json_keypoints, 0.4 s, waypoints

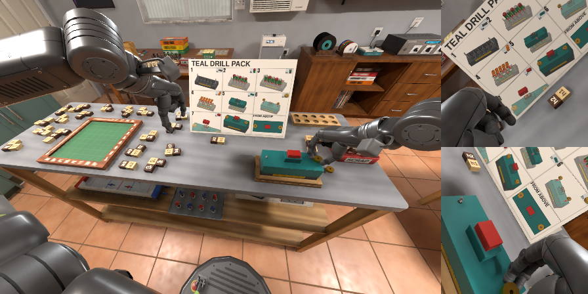R 491 -158 58, 0 0 -100, 72 69 0, 16, tips 14 30 124, 23 61 125, 7 61 125, -10 43 55, -22 42 50. L 420 262 171, 0 0 -100, -100 0 0, 39, tips 15 -9 124, 15 -84 125, 7 -43 74, -10 -40 66, -22 -39 60. Base. Head 18 40. Camera 133 27 419, 64 24 -73, 31 -95 -4
{"right": {"points": [490.9, -158.0, 178.0, 477.8, -170.3, 58.0, 504.0, -145.4, 58.0], "thumb": [13.5, 29.9, 124.2], "index": [23.3, 60.8, 125.4], "middle": [6.9, 61.1, 125.2], "ring": [-10.0, 42.8, 55.5], "little": [-22.0, 42.0, 50.3]}, "left": {"points": [420.6, 261.6, 290.8, 390.8, 261.7, 170.9, 449.6, 261.6, 170.7], "thumb": [14.9, -9.5, 124.5], "index": [15.0, -83.5, 125.2], "middle": [6.6, -43.1, 73.6], "ring": [-10.2, -40.1, 65.8], "little": [-21.6, -38.6, 59.8]}, "base": [0.0, 0.0, 0.000], "head": [0.314, 0.700]}

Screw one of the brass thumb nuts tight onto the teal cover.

{"right": {"points": [490.6, -158.2, 177.1, 480.0, -159.5, 57.1, 500.8, -156.7, 57.1], "thumb": [17.5, 46.9, 119.1], "index": [21.3, 50.5, 122.0], "middle": [6.5, 52.9, 122.0], "ring": [-10.1, 43.0, 55.2], "little": [-21.5, 41.6, 50.6]}, "left": {"points": [420.5, 261.5, 291.1, 390.7, 261.7, 171.1, 449.9, 261.6, 171.0], "thumb": [14.9, -9.9, 124.5], "index": [15.0, -82.9, 125.2], "middle": [6.6, -43.6, 73.4], "ring": [-10.3, -40.1, 65.7], "little": [-21.4, -38.6, 59.9]}, "base": [0.0, 0.0, -0.001]}
